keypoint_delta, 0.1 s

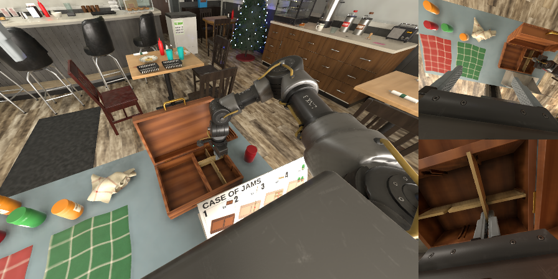R 40 611 417, 0 100 -1, -45 1 89, 4. L -370 76 230, 0 100 0, 90 0 43, 110. Base. Head -26 49. Camera 671, 0 75 66, 100 0 0

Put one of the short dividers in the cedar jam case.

R499506500498500504502500496 L500500500 B500500500
